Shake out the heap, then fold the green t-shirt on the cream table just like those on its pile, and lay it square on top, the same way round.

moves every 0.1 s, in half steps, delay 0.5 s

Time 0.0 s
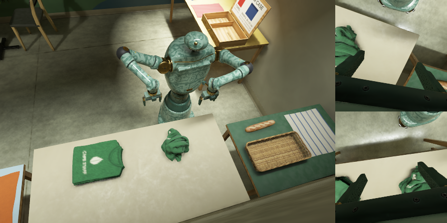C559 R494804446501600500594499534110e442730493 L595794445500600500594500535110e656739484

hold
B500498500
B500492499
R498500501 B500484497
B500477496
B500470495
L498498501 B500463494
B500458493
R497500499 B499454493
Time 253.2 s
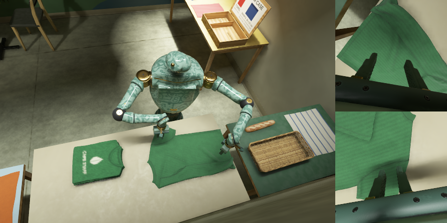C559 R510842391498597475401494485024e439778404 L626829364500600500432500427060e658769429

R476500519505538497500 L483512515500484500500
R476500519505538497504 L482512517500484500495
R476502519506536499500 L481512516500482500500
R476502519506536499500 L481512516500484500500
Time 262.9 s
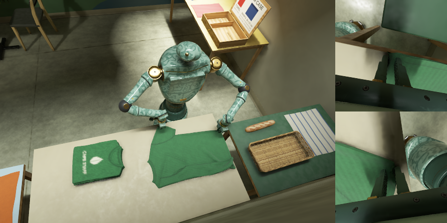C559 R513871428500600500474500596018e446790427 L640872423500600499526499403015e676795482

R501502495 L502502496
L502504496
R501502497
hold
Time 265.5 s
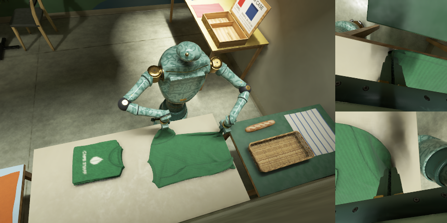C559 R517849415499600500473500596003e447777423 L642864417500600500527500404002e675791479

hold
hold
hold
hold
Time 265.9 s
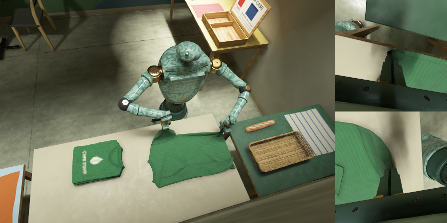C559 R518846411499600500474500597003e448776422 L642863417500600500527500404002e675791478

R501500502
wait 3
R499496498 L500498500
R501490495 L499494498
R503482486 L501490497499502498500
R507476480 L501486495
R507470473 L503484493
R509468469499498498500 L502484492
R508470467 L502484492
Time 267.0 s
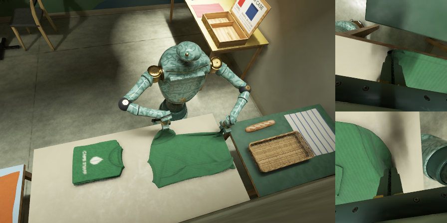C559 R518846412499600500474500597003e448776422 L642863417500600500527500404002e675791478

R508474467 L502486492
R509478464 L501488490
R510482462 L503492489
R510486462 L503494489
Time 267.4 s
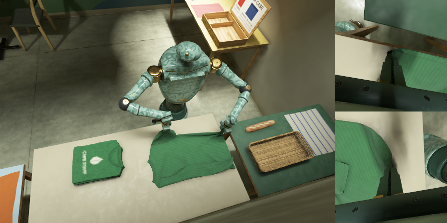C559 R519841407499600500474500597003e449774421 L642861415501600500526500403002e675790477

R510488462497500499500 L503496489
R509490460495500499500 L503496489
R509492457495500499500 L503498486
R509494457495500499500 L505498485
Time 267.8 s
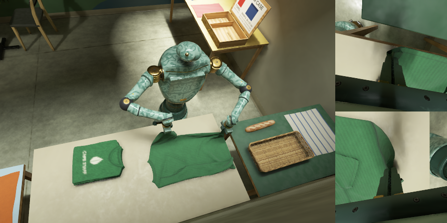C559 R521836401500600500473500596003e451771419 L642858414501600500526500403002e675788476

R511494456495500499500 L504498484
R511494456495500499500 L504498484
R511496456495500499500 L504498484
R509498457493500500500 L505498485
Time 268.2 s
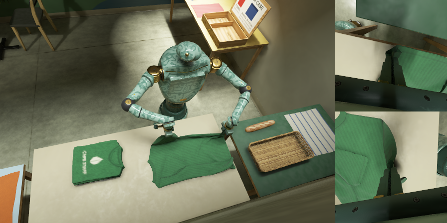C559 R523833392501600499473502596003e455770417 L643857411501600500526500403002e674788474

R510498459493500500500 L503498486
R510500459492500498500 L503500486
R510504459491500496500 L503502486
R510510459491500496500 L503502486
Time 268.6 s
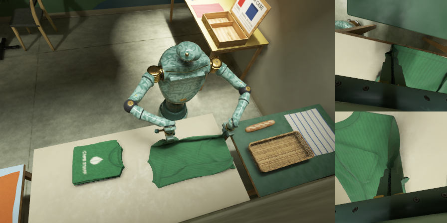C559 R525832382502600495474505596003e459770415 L644857407501600500526500403002e672788472

R510514459489498497500 L505504485
R509518460489498497500 L505506485
R509520460489500497500 L503506486
R509522460489500497500 L502506487
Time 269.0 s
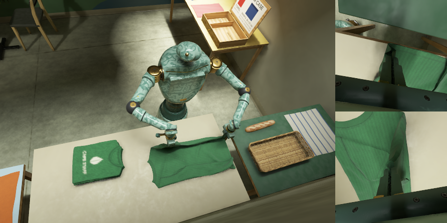C559 R527832374502600492474509596003e463771413 L645857404500600500526500403002e671788470

R510524462489500497500 L502508487
R511526463489500497500 L504510488
R509526464489500497500 L504508488
R507524465489500497500 L503506489
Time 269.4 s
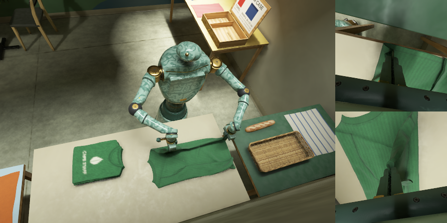C559 R530835364505599484473516595003e466774412 L646858401500600500526500403002e669788468

R508524467489500497500e515512498 L501506490
R507526468487500498500e515512498 L502508492
R508528470487500498500 L502508492
R506532471489500497500 L502508492
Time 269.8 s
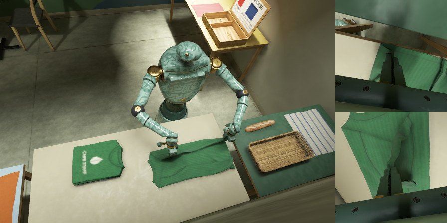C559 R532840356506597478474523594003e471779411 L647860398500600500526500403002e666789466

R506532471488500496500 L502508492
R507532473488500496500 L502510492
R505532474489500497500 L503510493
R507532477489500497500 L501508495
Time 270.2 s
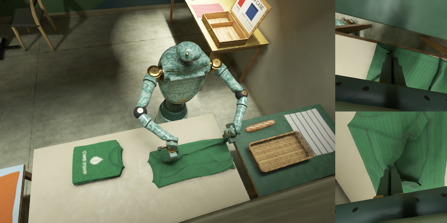C559 R534845349508596472475529592003e474782410 L647862396500600500526500403002e664790464

R505528481489498497500 L502508496
R504520488 L501506497
R500512493
R501504497497502499500
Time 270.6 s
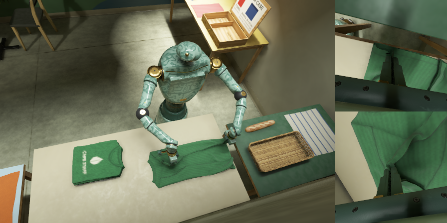C559 R536852342510593464476537589003e478786410 L648864394500600500526500403002e662791462

hold
hold
hold
hold
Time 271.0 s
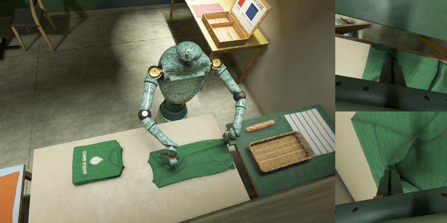C559 R537858338512590459475543587003e481790411 L648866393500600500526500403002e661792461

R501500497 L500500500
R500502493497500499500
R503506489495500499500 L501502497
R502510485492500498500 L501504495
R505512481492498498500 L501506495
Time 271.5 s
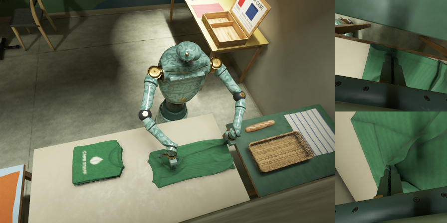C559 R537859337512590458476544587003e482791411 L648866392501600500526500403002e661792461

R504512476492500498500 L501506495
R504512476491500496500 L501504495
R504514476489500497500 L501504495
R504514479490500499500 L500504496
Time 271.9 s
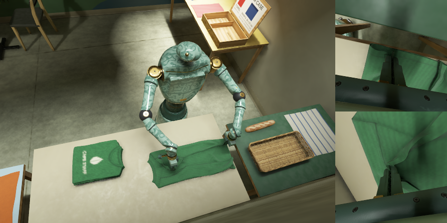C559 R537860335512589456477546586003e483791411 L648866392500600500526500403002e660793461

R503510482492500498500 L502504496
R501506486495500499500
R502504492 L501502497
R502502496497500499500
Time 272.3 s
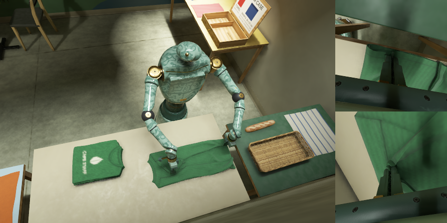C559 R538863331514586452477550583003e487794411 L649868391500600500526500403002e658793460

hold
L499498503
R498498501
hold
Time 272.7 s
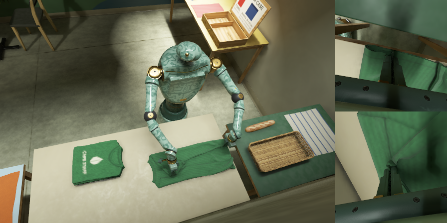C559 R539865326515584447478555581003e491796412 L649869390500600500526500403002e657794459

hold
hold
R500498500498500501513 L500500500501500502513
R500498500498500501527 L499498498501500502528
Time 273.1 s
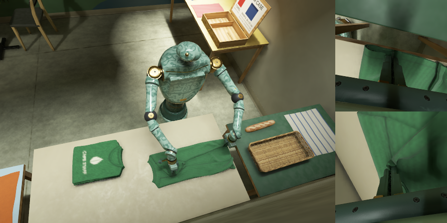C559 R539866326515583446478556580003e491796412 L649869390501600500526500403002e657794459

R501498495 L500498493
R503500489500500500504 L503498486499500498503
R506500483 L507500480
R505500481 L508500474
R507496477 L509498472
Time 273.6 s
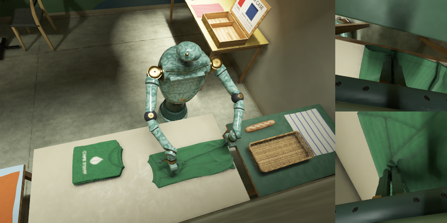C559 R539866326515583446478556580006e491796412 L649869390500600500526500403002e657794459

R505494478 L508494470
R505484481 L508484474
R501472486500502500506 L505470481500500500506
R485456502507502500500 L503456486
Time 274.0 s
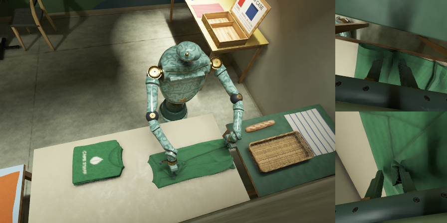C559 R540865324515583446478556580034e495796412 L650869387500600500526500403034e654794456

R466446521514500503505 L504444491499500498505
R453432531517500506500e404458483 L503430493
R453420535519500505505 L502420496500500500506
R454412537519500505500 L502412499
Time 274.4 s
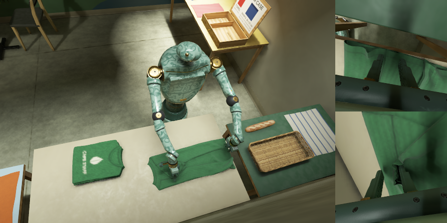C559 R541864319515583446478556580034e506796412 L651868381500600500526500403034e644792450

R453410538519500505505 L500408500500500500504
R451410539519500505500 L501410502500500500500
R452416540521500504505 L501416502501500502505
R454426539522502505500 L501426502
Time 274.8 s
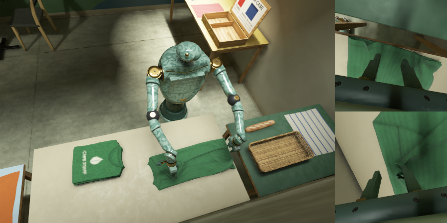C559 R535853322513587453477549584046e493790409 L652856378500600500526500403045e646786449

R454438539522502505500e470458504 L498438501500500500500
R454454539519500505500 L501456502
R454468537519500505500 L501470502
R470484525514500503500 L498484501
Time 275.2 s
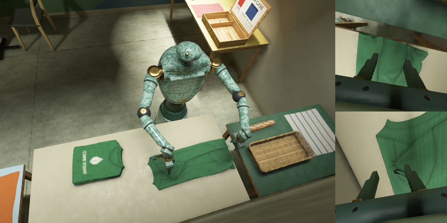C559 R526835329510593464475537589056e479780409 L652838378500600500526499403055e652776450

R487494510
hold
hold
L501498502
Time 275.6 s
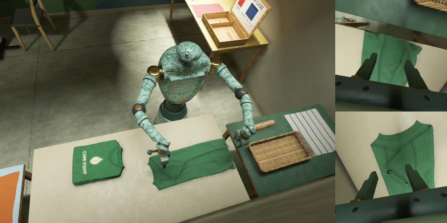C559 R516822337506597477474524594061e471772410 L652825378500600499526499403060e653769451

B502498500
B506495500
B510491500
B513487500
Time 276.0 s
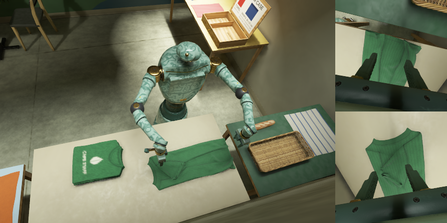C559 R512820340505598483474518595061e469770410 L652823378500600500526500403060e653768451

B516484500
B518482499
B519482499
B520481500
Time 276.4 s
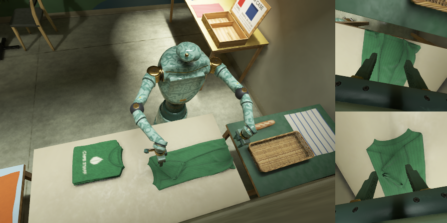C559 R511820338504598483474518595061e469770409 L652822376500600499526500403060e653768449

B520481500
B518483499
B516485499
B513488500
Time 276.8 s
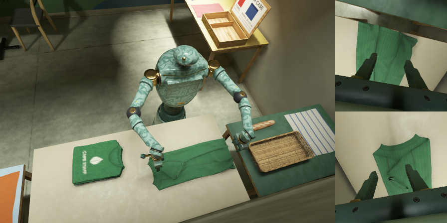C559 R506820330504598483474518595061e464770401 L646823367500600500526500403060e648768441

B509492500
B504496500
hold
hold
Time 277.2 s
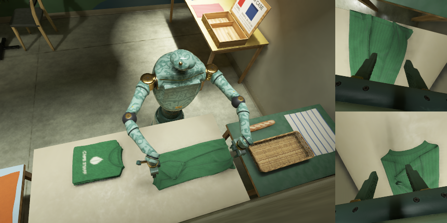C559 R500821320505598483474518595061e459770392 L641823357500600500526500403060e643768431

hold
hold
R505502504502502499500
R513504511501504497500
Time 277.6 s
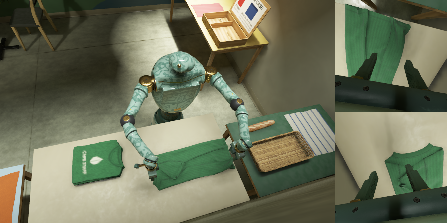C559 R499821316505598483474517595061e456770387 L639823354500600500526500403060e640768426

R525510518501510495500
R533518524502514492500
R543524528504516491500
R548528530504518488497
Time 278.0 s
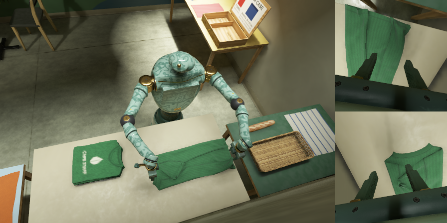C559 R499821316505598483474518595061e456770387 L639823354500600500526500403060e640768427

R551530530504520488500
R548532530504520488500
R546532526504520488500
R545534524504520488500
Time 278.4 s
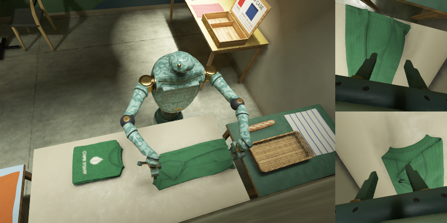C559 R504824321508598484483517597061e456772387 L639823354500600500526500403060e640768427

R545536524504520488500
R542538524504520488500
R541538522504520488500
R540540520504520488500
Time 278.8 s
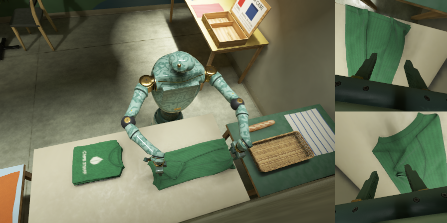C559 R515830327514598486498514599058e457775387 L639823354500600500526500403060e640768427

R538540517504520488500
R538540517504520488497
R537540515503520489500
R536542513503518489500e513520502
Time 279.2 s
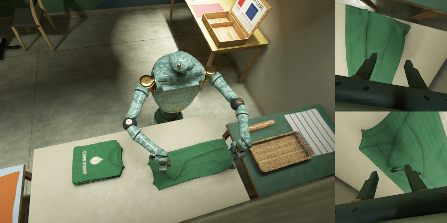C559 R523837331519597487512511599058e459779387 L639823354500600500526500403060e640768427

R533544513503516489500
R531544512502514492500
R529546510
R527548507
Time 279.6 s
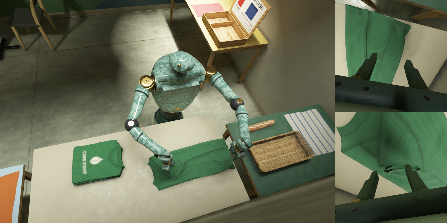C559 R531846334526596488528505596058e461785387 L639823354500600500526500403060e640768427

R524546504
R520540502
R513530502
R508518502
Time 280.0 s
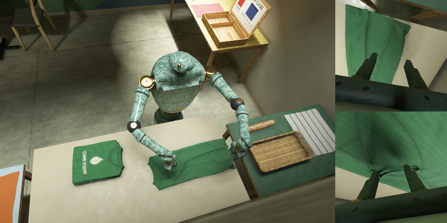C559 R539857337531594487540500592055e465790388 L639823354500600500526500403060e640768427

hold
R500500500
hold
hold
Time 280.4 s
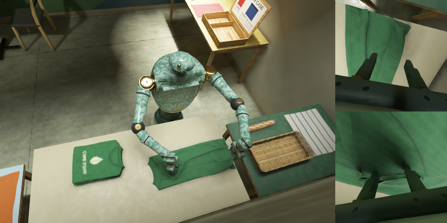C559 R544866338531594487540500592055e471795388 L639823354500600500526500403060e640768427

hold
hold
hold
R500498500
hold
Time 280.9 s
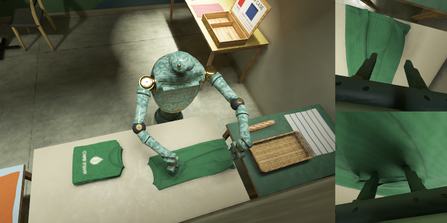C559 R545868338531594486540500592055e473797389 L639823354500600500526500403060e640768427

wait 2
R502500499
R506500499
R512500497
R519498496
R525498495
R528500492
R528502492
R528500492
